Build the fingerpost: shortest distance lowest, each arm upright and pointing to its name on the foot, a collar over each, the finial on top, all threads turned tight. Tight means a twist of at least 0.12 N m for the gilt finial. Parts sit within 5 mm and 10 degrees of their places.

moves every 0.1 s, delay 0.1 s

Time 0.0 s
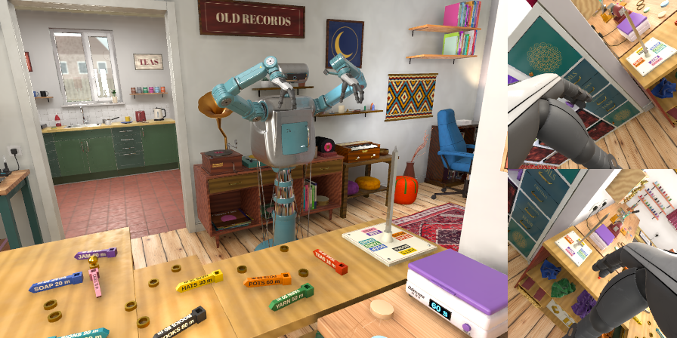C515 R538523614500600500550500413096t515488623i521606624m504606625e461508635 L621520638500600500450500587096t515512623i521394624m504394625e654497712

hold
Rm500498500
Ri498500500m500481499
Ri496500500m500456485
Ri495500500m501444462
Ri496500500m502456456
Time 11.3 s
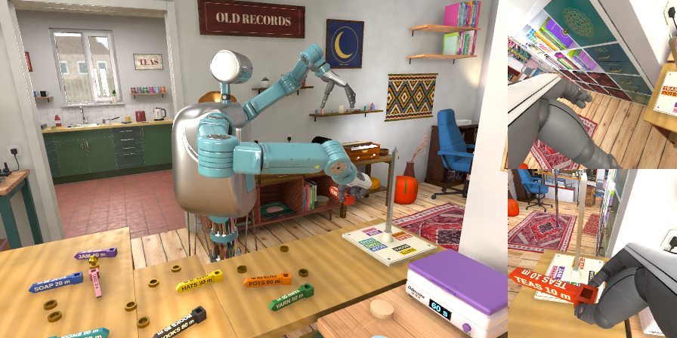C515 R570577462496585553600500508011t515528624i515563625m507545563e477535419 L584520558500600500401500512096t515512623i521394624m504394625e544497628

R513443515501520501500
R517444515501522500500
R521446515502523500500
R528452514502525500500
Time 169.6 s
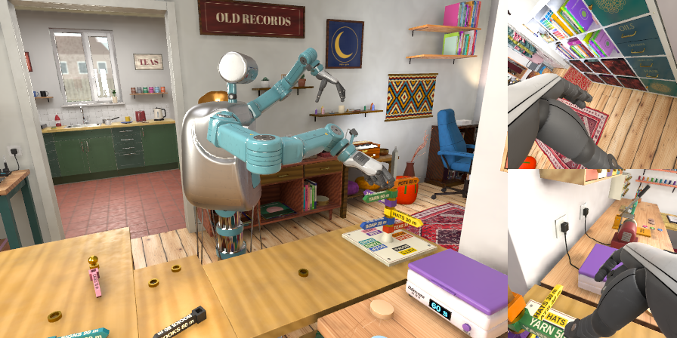C515 R596581468552583522541499409041t516504624i516578609m507543574e500542439 L590517613500600500401500512096t515512623i521394624m504394625e538505673

R481533453500497501500t500512483
R481537455500496501500t500508491i500499500
R481540458500496501500t500501503i501496499m500500498
R480543462500497500500t500499500i500501500m499500500
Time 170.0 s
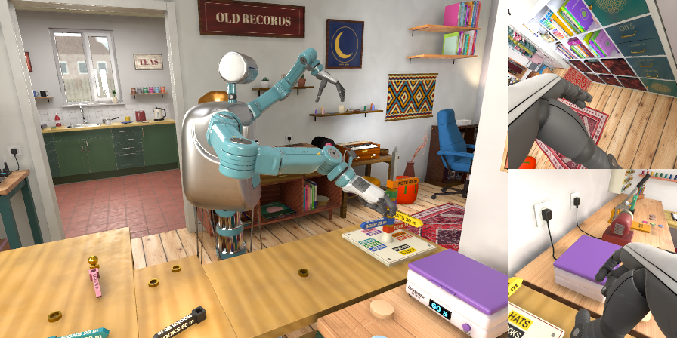C515 R588596449549584525546500411029t516516611i516576607m507543574e486543435 L590517613500600500401500512096t515512623i521394624m504394625e538505673

R480544466500498500500t499500499i500499500
R482542470500498500500t499506495i500496499m500500498
R484536475t500502495i500501500m500500501
R488526483t500501499i500499500m501500500
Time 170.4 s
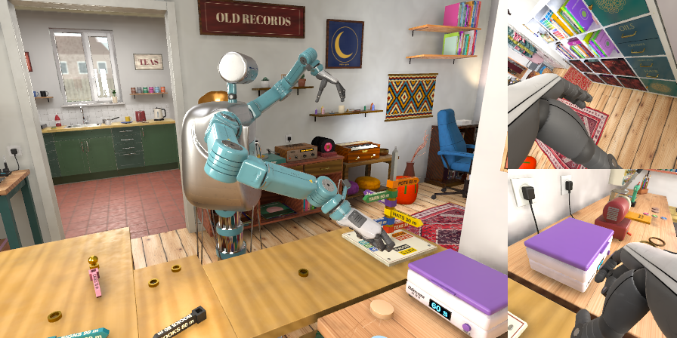C515 R581614435548583527549500413025t515518609i517573607m506543573e480545434 L590517613500600500401500512096t515512623i521394624m504394625e538505673

R493516489500500501500t501498498i500504501
R497508495
R500502499500500500500i500502500
Rt500500499
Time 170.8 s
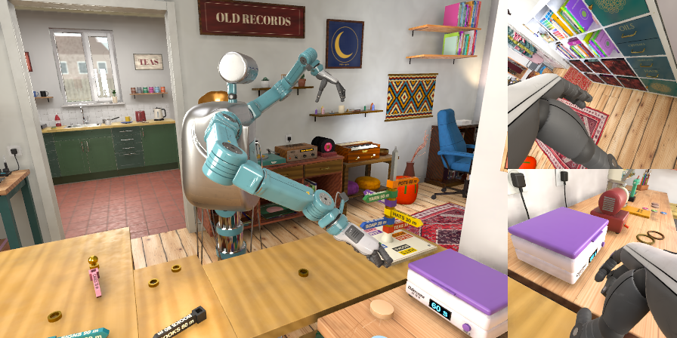C515 R579618432548584527549500413029t516517607i517577607m507543574e480546434 L590517613500600500401500512096t515512623i521394624m504394625e538505673

hold
R500500500
B498499495
B496498487
B493498477
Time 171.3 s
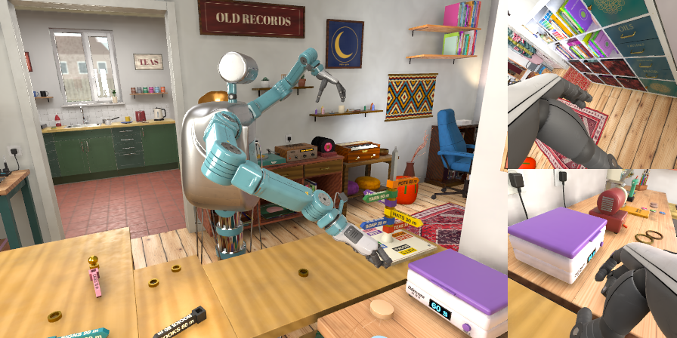C515 R576618430548584526547500412028t516517607i516577607m507543574e477546434 L590517611500600500401500513096t515512623i521394624m504394625e539505671

B490497468
B487496460
B484495452
B482494445
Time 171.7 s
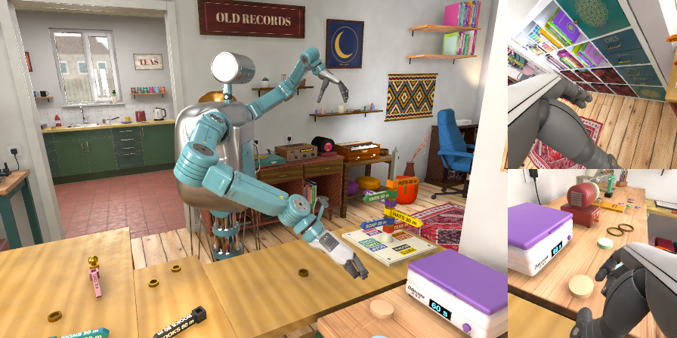C515 R553618417551584520536500407028t516517607i516577607m507543574e455546433 L588517594500600500403500525096t515512623i521394624m504394625e545505661

B480493438
B479493433
B477493428
B476493425
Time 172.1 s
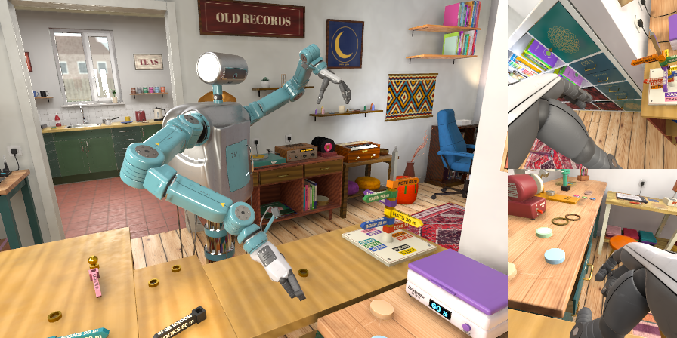C515 R510618401554584509517500401028t516517607i516577607m507543574e417546436 L581517567500600500410500544096t515512623i521394624m504394625e552505642

B475493422
B474493421
B474492421
B475492422
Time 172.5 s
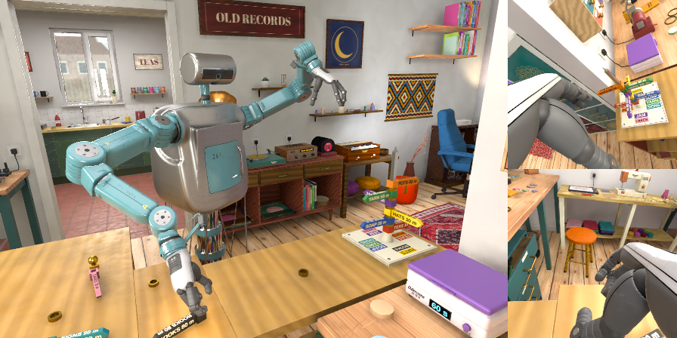C515 R456618394555584496492500400028t516517607i516577607m507543574e374546451 L565517539500600500424500565096t515512623i521394624m504394625e556505617

B476493423
B476493426
B478493431
B480494436
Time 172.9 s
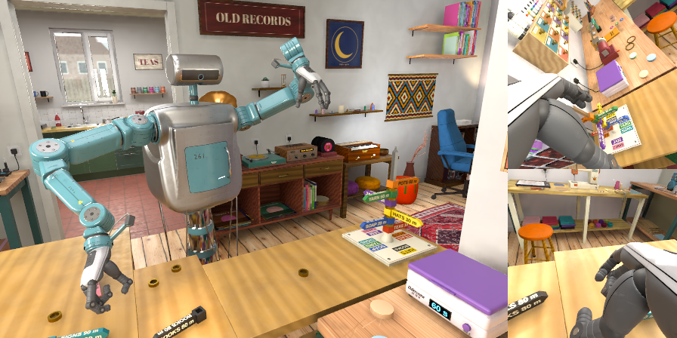C515 R406618400552584483470500405028t516517607i516577607m507543574e339546474 L544517516500600500441500580096t515512623i521394624m504394625e553505594

B481494442
B483494449
B486495457
B489497465
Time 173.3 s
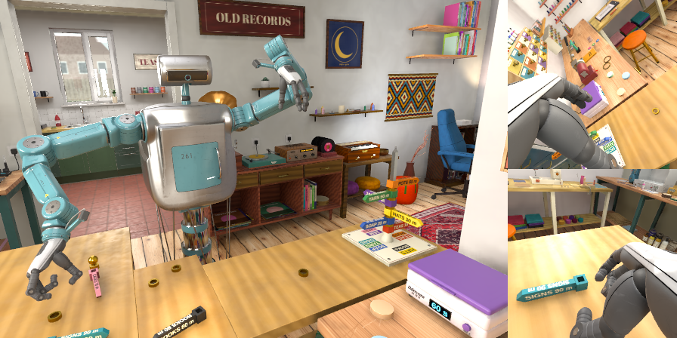C515 R371618411549584475455500411028t516517607i516577607m507543574e317546494 L526516503500600500454500589096t515512623i521394624m504394625e548505579

B492497473
B495498482
B497499492
hold
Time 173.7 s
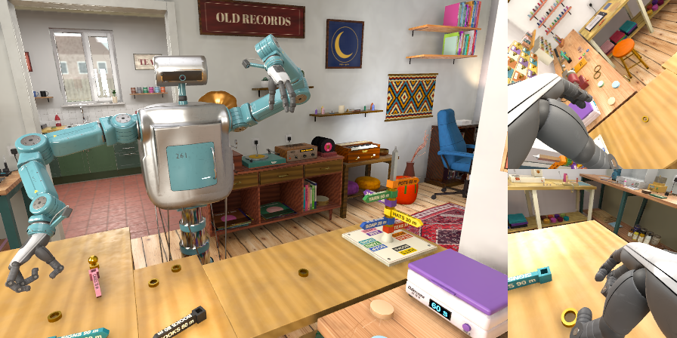C515 R359618416547584472449500414028t516517607i516577607m507543574e310546503 L520517498500600500460500592096t515512623i521394624m504394625e546505573

hold
hold
hold
hold
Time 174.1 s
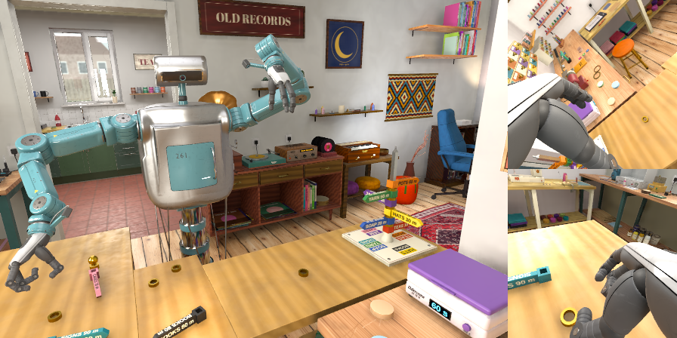C515 R360618416547584472450500414028t516517607i516577607m507543574e310546503 L520517499500600500460500591096t515512623i521394624m504394625e546505574

hold
hold
R502506499t500501500
R504513497t500503500i500497500
R508523495t500501500i500499500
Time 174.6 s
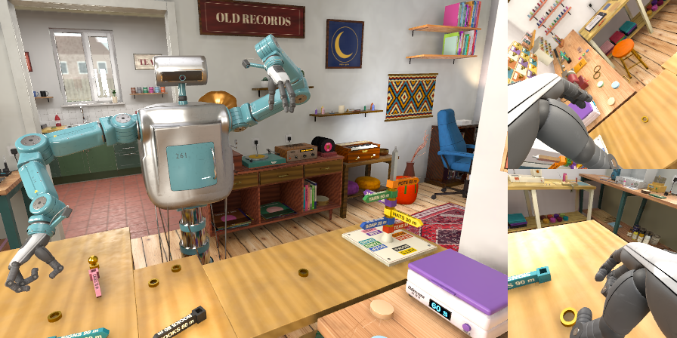C515 R360620416547584472450500414028t516517607i516577607m507543574e312547502 L520517499500600500460500591096t515512623i521394624m504394625e546505574

R510530493t500503500i500497500
R511533493t501500500i500500501
R510531494
R509527495t500499500i500501500
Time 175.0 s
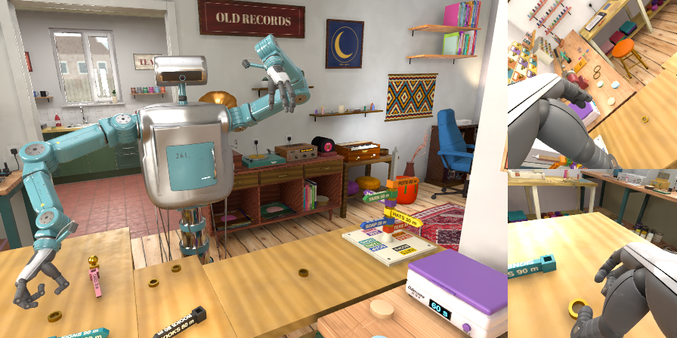C515 R364632413547584473450500414025t516520607i516575608m507543574e318556497 L520517499500600500460500591096t515512623i521394624m504394625e546505574

R507521496t500502500i500497500
R504514497t500504500i500495500
R502509499
Ri501495500
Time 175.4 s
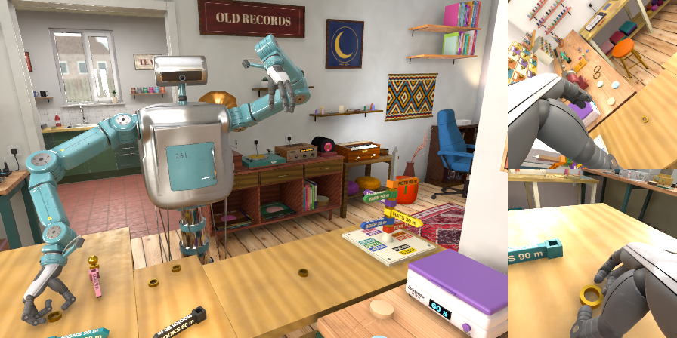C515 R367640412547584472450500414022t517521607i517572608m507543574e322561495 L520517499500600500460500591096t515512623i521394624m504394625e546505574

Rt500502500i501495500
R500501500i501495500
Rt500503500i500495500
Rt500502500i500499500
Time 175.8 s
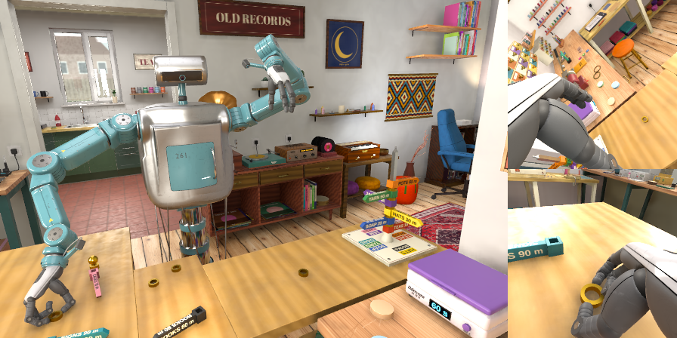C515 R367641412547584472450500414017t517523607i518566608m507543574e322561495 L520517499500600500460500591096t515512623i521394624m504394625e546505574

Rt500502499i500498498
R500500500t500504498i501495497m500500497
R500493500t500505498i501494497
R500483499t500502499i501497499m500500497
